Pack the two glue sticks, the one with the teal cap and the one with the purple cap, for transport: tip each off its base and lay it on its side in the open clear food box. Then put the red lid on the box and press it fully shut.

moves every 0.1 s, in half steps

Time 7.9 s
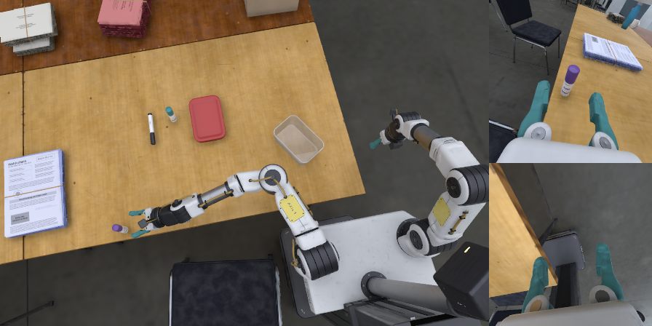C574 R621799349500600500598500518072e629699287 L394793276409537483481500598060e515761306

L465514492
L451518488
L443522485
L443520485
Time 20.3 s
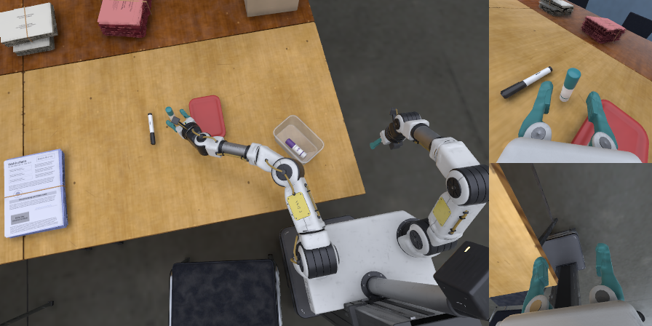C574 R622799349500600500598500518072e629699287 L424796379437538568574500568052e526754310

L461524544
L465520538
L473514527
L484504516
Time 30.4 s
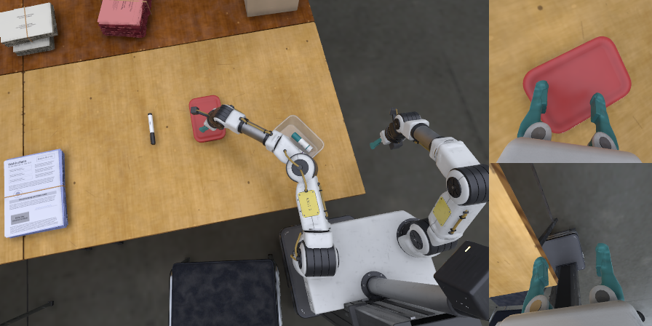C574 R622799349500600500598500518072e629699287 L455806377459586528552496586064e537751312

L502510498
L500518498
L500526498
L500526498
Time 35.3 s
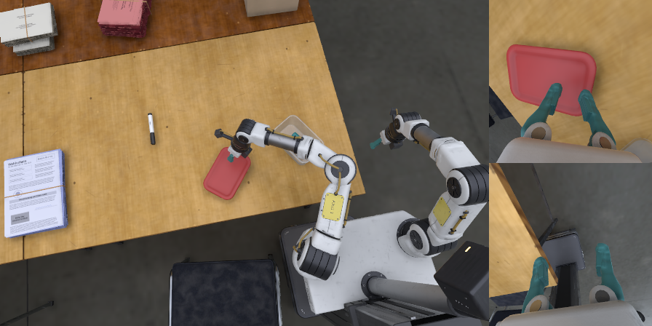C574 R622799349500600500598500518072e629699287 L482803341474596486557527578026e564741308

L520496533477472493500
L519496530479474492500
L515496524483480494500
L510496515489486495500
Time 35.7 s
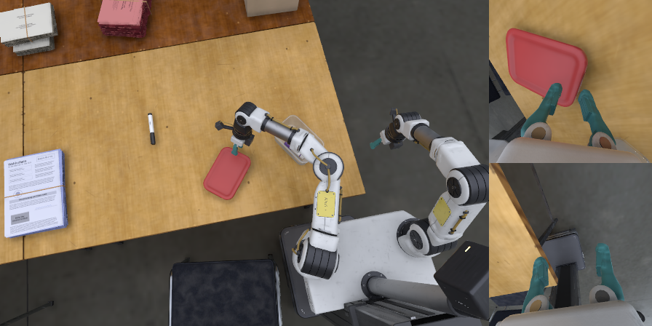C574 R622799349500600500598500518072e629699287 L485803347481593470546535582026e556747312

L507498507
hold
hold
hold
L500506496
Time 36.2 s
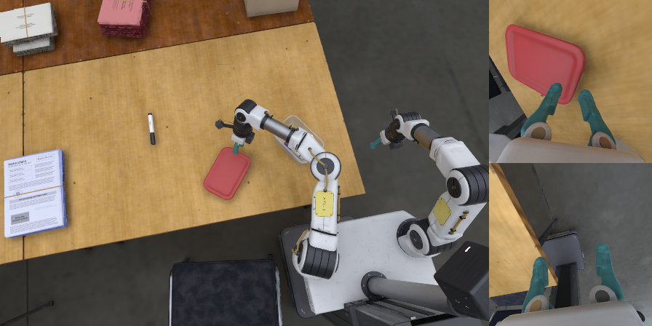C574 R622799349500600500598500518072e629699287 L486803347482593469545536582026e554748312

L499516494
L499530492
L497538492
L499538494
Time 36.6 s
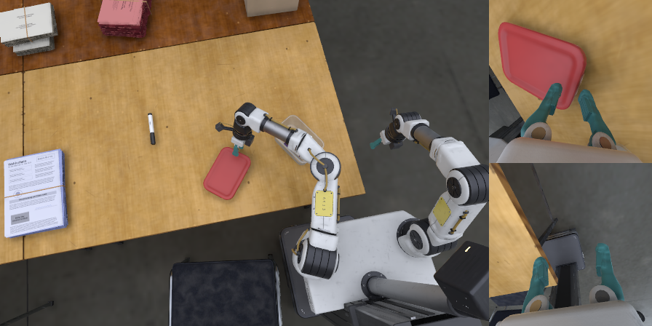C574 R622799349500600500598500518072e629699287 L485807346483593469545536582026e555750312

L498532496
L500520496
L500512496
hold
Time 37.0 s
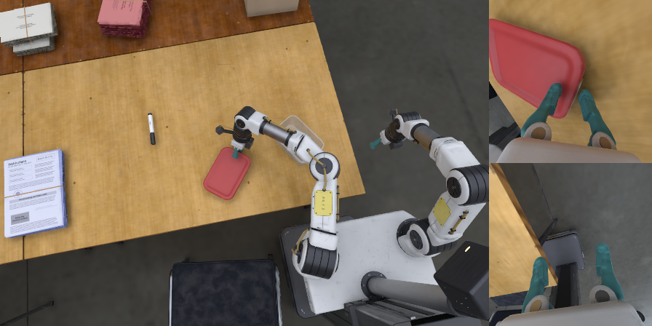C574 R622799349500600500598500518072e629699287 L485812346483593469545536582026e555752313

hold
hold
L500498500500500500483
hold
L500498498
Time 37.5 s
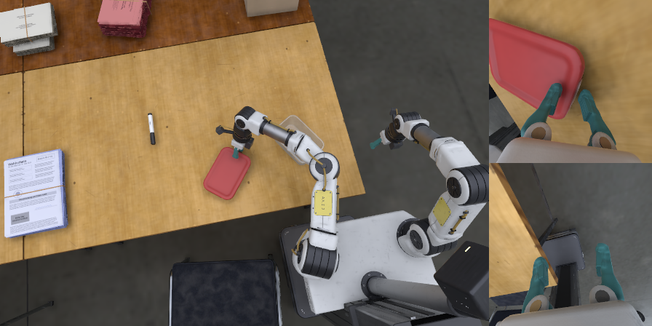C574 R622799349500600500598500518072e629699287 L485813346483593469545536582020e555752313

hold
hold
L500500498500500500495
hold
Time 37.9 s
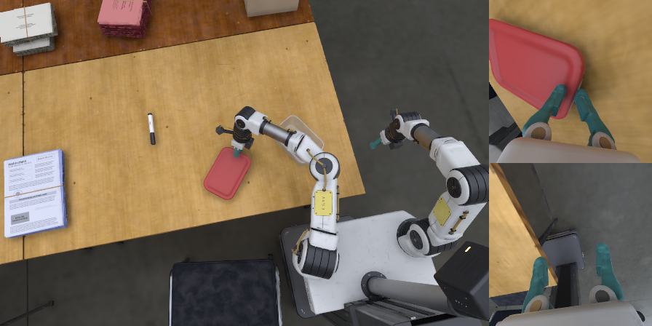C574 R622799349500600500598500518072e629699287 L485813346482593469545536582012e555752313

L500500498500500500495
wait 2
L500490498
L500478498
L504458500500496500500
L510442503500492500500
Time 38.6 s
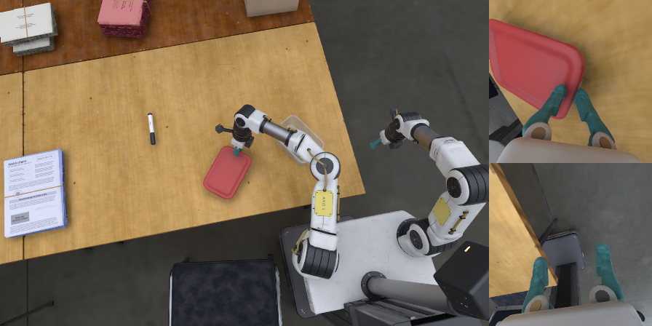C574 R622799349500600500598500518072e629699287 L485808346483593468544536583012e555750312

L521432508502484500500
L533428514502476498500
L544428519502468498500
L550430522502462498500
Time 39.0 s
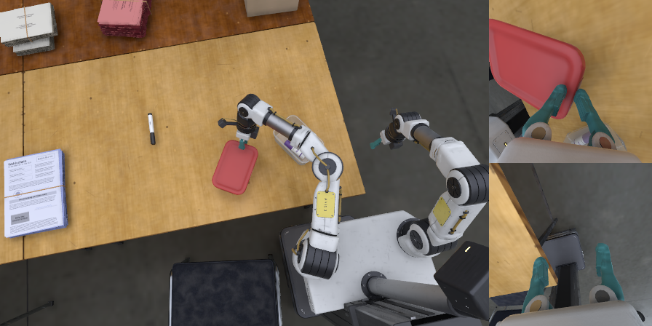C574 R622799349500600500598500518072e629699287 L492795349488594468530534589012e555745311

L554438524502458498500
L556446524502458498500
L554464524502458498500
L556480524504460498500
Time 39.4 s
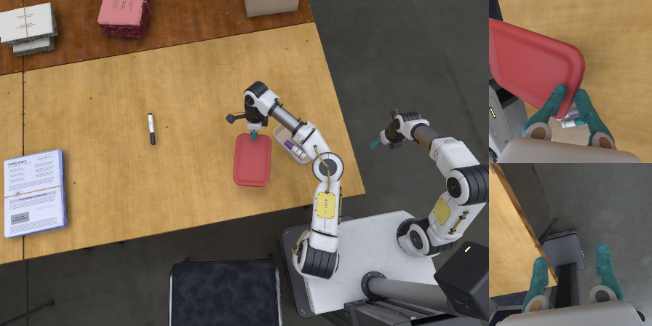C574 R622799349500600500598500518072e629699287 L502786354497595468505533594012e554742311

L554492524504460498500
L556496524504460498500
L554498524504458500500e500490498
L554500524504458500500e502488496
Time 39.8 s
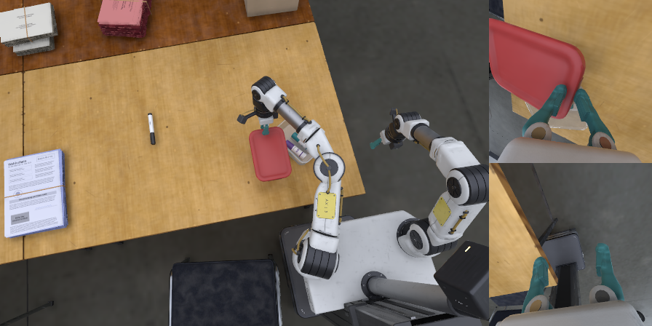C574 R622799349500600500598500518072e629699287 L511785358505595470483530594012e555741310

L553500526504458500500
L553500526504460500500
L553502526504460500500
L554502524504460500500
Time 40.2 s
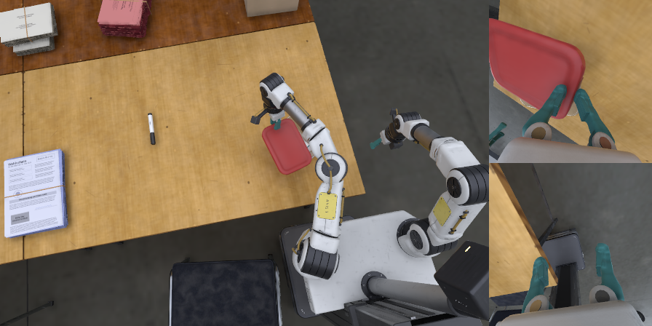C574 R622799349500600500598500518072e629699287 L522786364512596475455528585012e557740310

L552502524504460500500
L548502524502464500500
L536502518502472500500
L525502511502480500500
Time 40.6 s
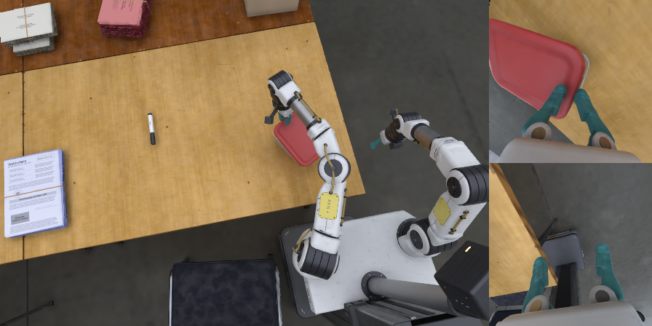C574 R622799349500600500598500518072e629699287 L530787368516596479439526575012e559741309

L514500504
hold
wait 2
L498502498
L498506498
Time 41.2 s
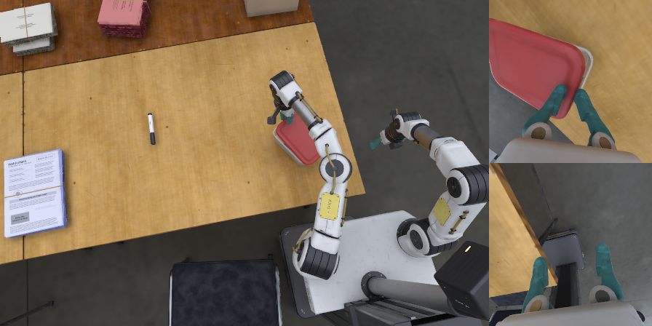C574 R622799349500600500598500518072e629699287 L531787369517597481436526572012e560741309

L498512496
L498516496
L498514498
L496510504
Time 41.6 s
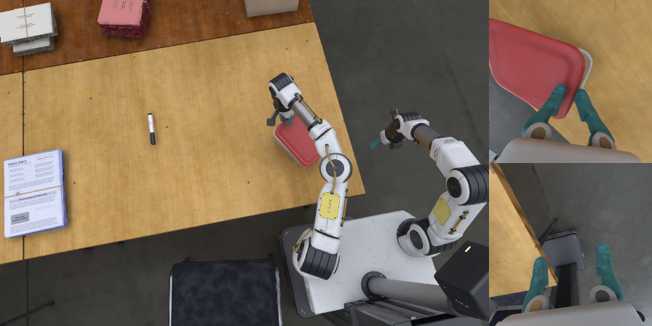C574 R622799349500600500598500518072e629699287 L531790369517597481436526572012e561742309

L491504507
L489502509
L489502507498500498500
L493506507
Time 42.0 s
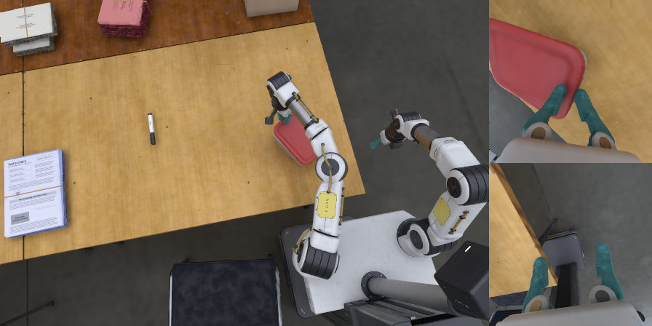C574 R622799349500600500598500518072e629699287 L529791371517597480436526572012e557743311

L493512505494500495500
L496516504493500493500
L496518502491500491500
L498518500493500491500
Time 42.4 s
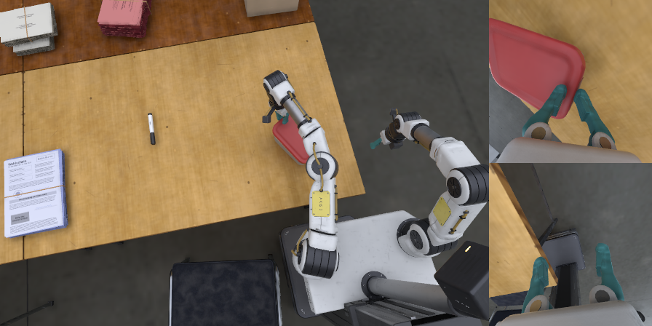C574 R622799349500600500598500518072e629699287 L528793372520595476437531571012e550747312

L498520500493500491500
L500518498493500493500
L498516498493500493500
L498510498494500495511
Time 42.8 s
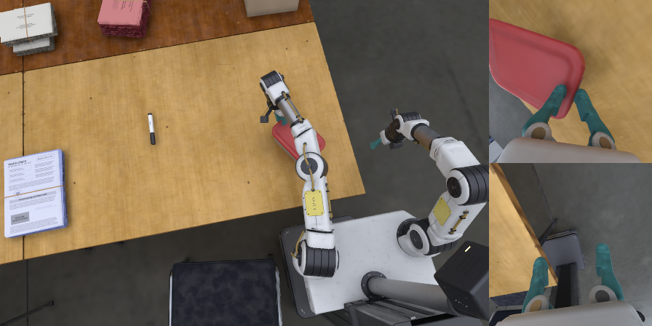C574 R622799349500600500598500518072e629699287 L528798372525592471439538569012e544751313

L500506496
L500500496498500498500
hold
hold
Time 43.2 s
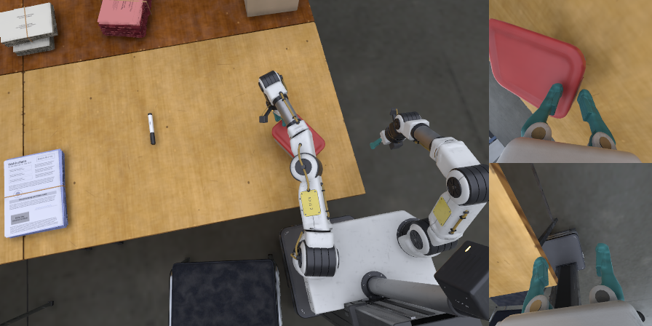C574 R622799349500600500598500518072e629699287 L528798372527591469439541568023e540753313

hold
hold
hold
L500492496
L502482496502500502500
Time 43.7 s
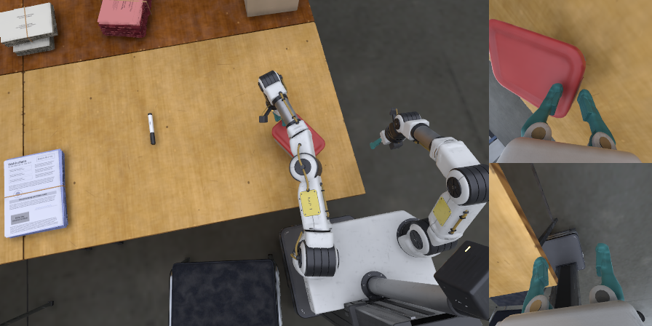C574 R622799349500600500598500518072e629699287 L528798372527591469439541568023e540753313

L509468489506500505500
L518460480511500509500e590440486
L534464466518500516500e630422473
L544474453524500521500e647424450
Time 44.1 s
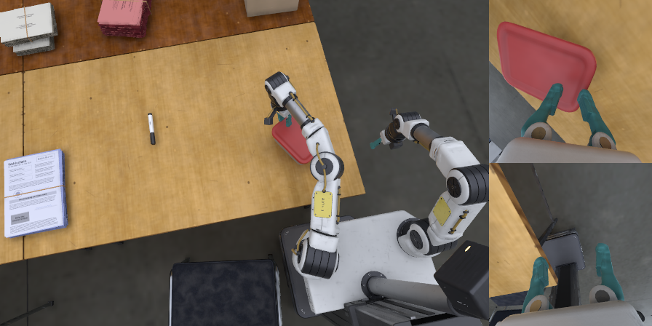C574 R622799349500600500598500518072e629699287 L531792370522594476437533570023e554743311

L551490445527500525500
L549504443527500527500
L546514449525500525500
L537520456522500523500
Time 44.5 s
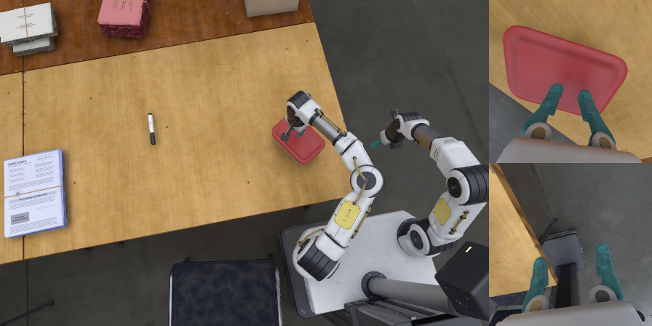C574 R622799349500600500598500518072e629699287 L541793359505600495433507574023e580734298

L526522469514502516500
L512522481
L505522493502500504500
L500518498
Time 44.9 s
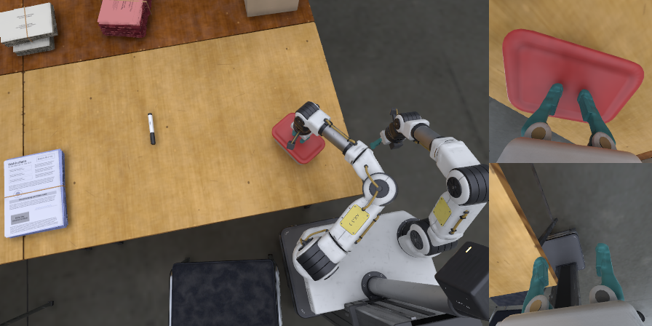C574 R622799349500600500598500518072e629699287 L543797356500600500433500575023e588734292

L500514498
L500514498
L500516498
L500516498
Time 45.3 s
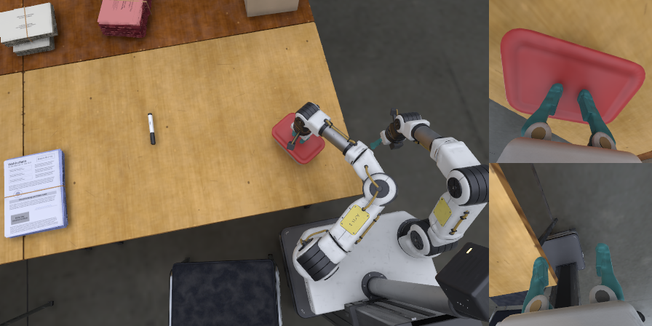C574 R622799348500600500598500518072e629699287 L543798356499600500433499575023e588734292

hold
hold
L500506498
L500492496500500500540
L501468492500500500540
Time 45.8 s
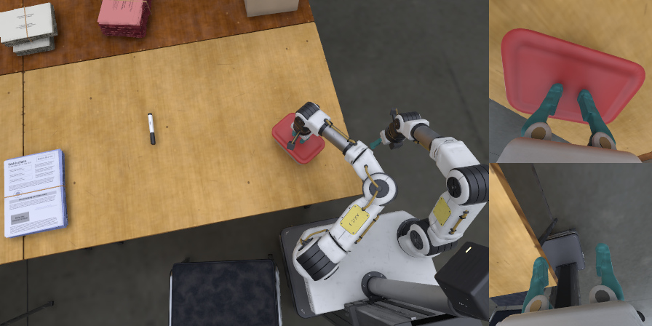C574 R622799349500600500598500518072e629699287 L543797356499600500433500575023e588734292

L500440486500500500540
L501416476500500500540
L502408466500500498540
L500408462500500498530
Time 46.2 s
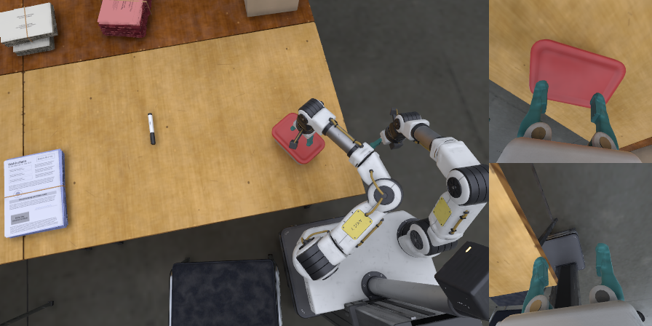C574 R622799349500600500598500518072e629699287 L543782351500600500433500575069e589728288

L501414460
L500432468
L501452476
L499474488
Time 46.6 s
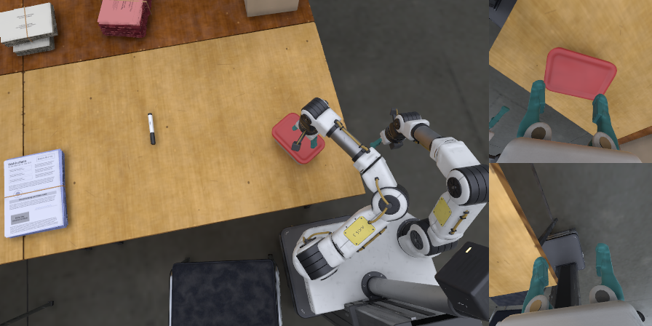C574 R622799349500600500598500518072e629699287 L544771346500600500433500575072e589723282

L499488494
hold
hold
hold
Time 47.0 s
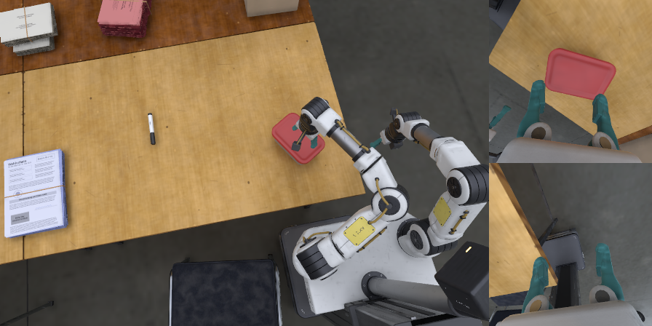C574 R622799349500600500598500518072e629699287 L543770346500600500433500575072e589722281

hold
hold
hold
hold
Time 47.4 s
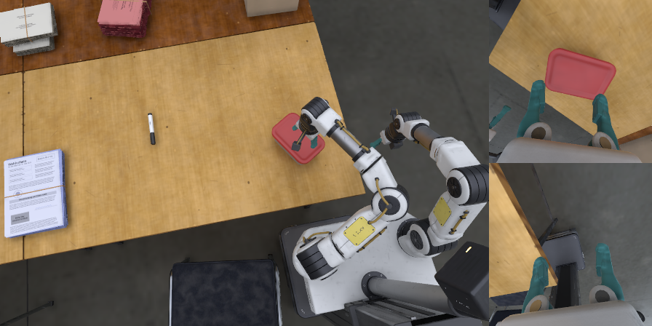C574 R622799349500600500598500518072e629699287 L543770346500600500433500575072e589722281

done
